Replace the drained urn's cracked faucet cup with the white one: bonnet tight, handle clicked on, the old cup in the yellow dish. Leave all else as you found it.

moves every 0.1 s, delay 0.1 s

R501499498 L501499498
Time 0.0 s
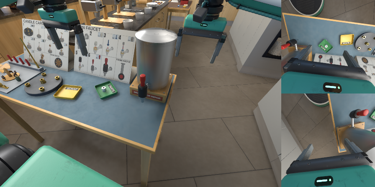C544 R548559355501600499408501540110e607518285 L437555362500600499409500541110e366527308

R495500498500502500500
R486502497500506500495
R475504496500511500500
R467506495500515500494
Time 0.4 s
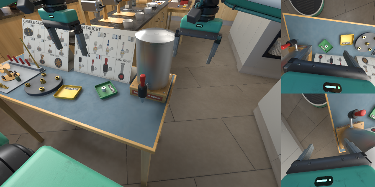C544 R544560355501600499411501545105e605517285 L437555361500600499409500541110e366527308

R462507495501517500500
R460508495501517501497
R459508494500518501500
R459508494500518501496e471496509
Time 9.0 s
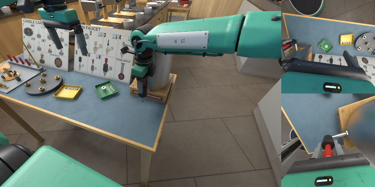C544 R504595355500600500534500594040e575521298 L437555361500600499409500541110e367527308

R500499498501442500500
R500499497501443500500e503513505
R500499497501443500500
R500499497501443500500
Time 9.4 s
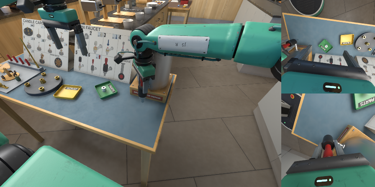C544 R503595355500600500454500589040e577527299 L437555361500600499409500541110e367527308

R500499497501443500500
R500499497501442500500
R501499496500442500500
R501499496500443500500e502510502
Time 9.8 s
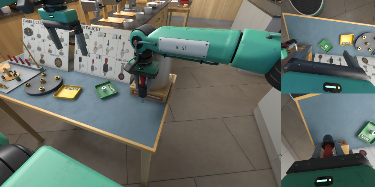C544 R503596355501600500403500526040e579532301 L437555361500600499409500541110e367527308

R501499496500442500500e501509502
R501499496500446500500
R502499496500466500500
R502499496500487500500
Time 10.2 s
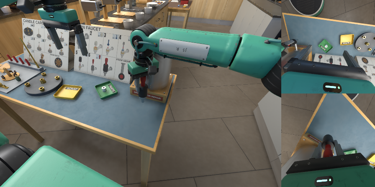C544 R503595355500600500415500447040e580536302 L437555361500600499409500541110e367527308

hold
hold
R502499497500523500512
R502499497499546500500
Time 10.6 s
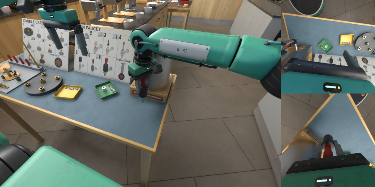C544 R503595355500600500422500438040e580537302 L437555361500600499409500541110e367527308

R501499497499557500500
R501499499500557500500e495490498
R500499499500557500500
R500499499500557501500
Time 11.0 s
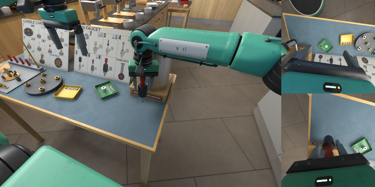C544 R503595355500600500400500507052e579533301 L437555362500600499409500541110e366527308

R500499498500557501500
R501498498500557501500e494488498 L501498498
R501499498500557500500
R500499499500557500500
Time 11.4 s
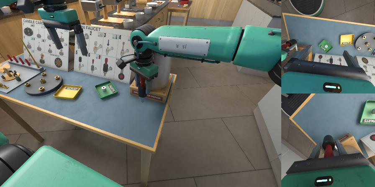C544 R503595355500600500439500579052e578529300 L437555362500600499409500541110e367527308

R500499499500557501500
R501498499500557501500e492486496
R501499498500556500500
R500499499500553500479
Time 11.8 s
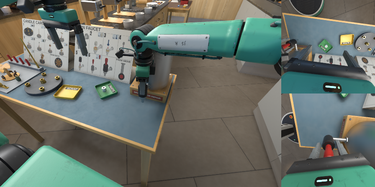C544 R503596355500600500517500598052e576523298 L437555362500600499409500541110e367527308

R500499499500534500500
R500499498500508501500
R500498498500478500500
R500498498500455500500
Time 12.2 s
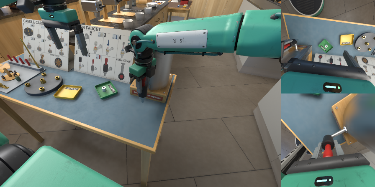C544 R504595355500600500561500579040e574519297 L437555362500600499409500541110e367527308

R500498498500445500500e506515505
R500498498500443500500
R500498498500442500500
R500498497500443500500
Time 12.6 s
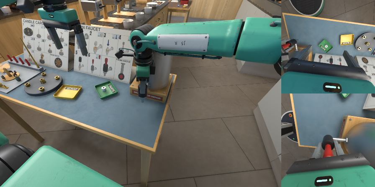C544 R503595355501600500494500600040e576525299 L437555361500600499409500541110e367527308

R500498497500442500500e503513504
R501498497500443500500
R501499497501442500500
R501499497501442500500
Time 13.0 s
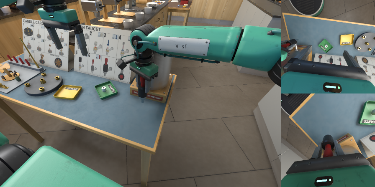C544 R503596355500600500422500563040e578530300 L437555361500600499409500541110e367527308

R501499497500443500500
R501499497500444500500e501510502
R501499497500443500500
R501499497500447500500
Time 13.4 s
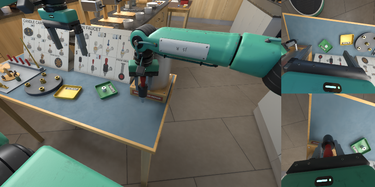C544 R503595355500600500401500484040e580535301 L437555361500600499409500541110e367527308

R501499497500466500500
R502499497500487500500
hold
hold
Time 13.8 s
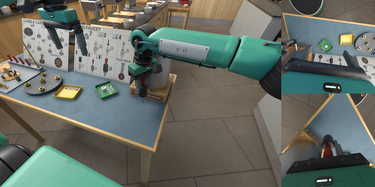C544 R503595355500600500422500438040e580537302 L437555361500600499409500541110e367527308

R502499497500523500513
R502499497500546500500
R501498498500556500500e496490498
R500499499500557500500
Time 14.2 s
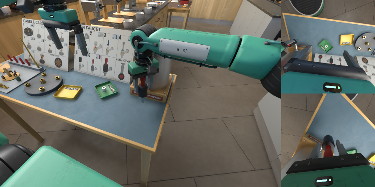C544 R503595355500600500406500466053e580536302 L437555361500600499409500541110e367527308

R500499499500558500500
R500499499500557501500
R501499498500557501500e495489498
R501499498500557501500
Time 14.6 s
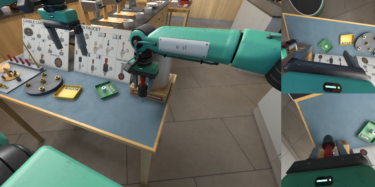C544 R503595355500600500412500547053e579532301 L437555362500600499409500541110e367527308

R500499498500556500500
R500499499499557500500
R501499499500557501500e492487497
R501499499500557501500
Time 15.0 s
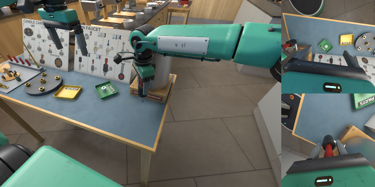C544 R503595355501600500475500597053e577527300 L437555362500600499409500541110e367527308

R501498498500557500500
R500498498500553500479
R500499498500533500500
R500499499500508500500
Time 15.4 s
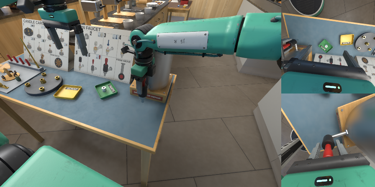C544 R503595355501600500554500584053e574520298 L437555361500600499409500541110e367527308

R501499499500479500500
R501499498500456500500e504511504
R501499498501445500500
R500499498501443500500
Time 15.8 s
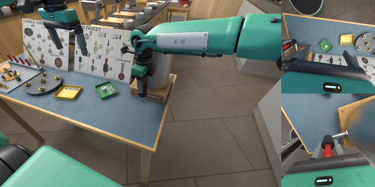C544 R503595355501600500535500594040e575522298 L437555362500600499409500541110e367527308

R500499498500442500500
R500499497500442500500
R500499497501443500490e504512503
R501499497500443500500
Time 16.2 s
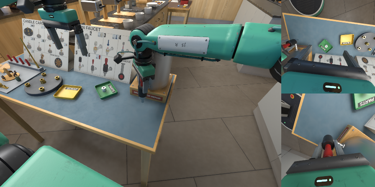C544 R503595355501600500454500589040e577528300 L437555361500600499409500541110e367527308

R501499497500443500500
R501499497500442500500
R501499497501443500500
R501499497501443500500e501510503
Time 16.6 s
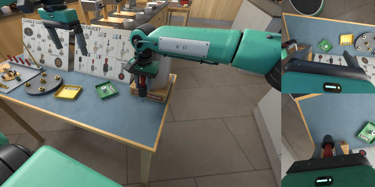C544 R503595355500600500403500525040e579533301 L437555361500600499409500541110e367527308

R501499497500443500500
R501499497500446500500
R501499497500466500500
R502500497500488500500
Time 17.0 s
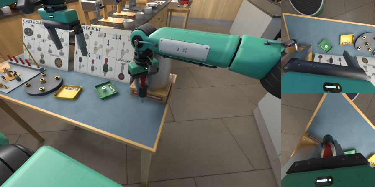C544 R503595355500600500415500447040e580537302 L437556361500600499409500541110e367527308

hold
hold
R502500497500523500513
R502500497500546500500
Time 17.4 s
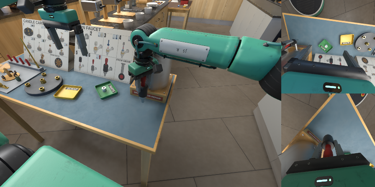C544 R503595355500600500422500438040e580538302 L437556361500600499409500541110e367527308

R501499497500557500500e496490498
R500498499500557500500
R500499499500557501500
R500499499500557501500e495490498
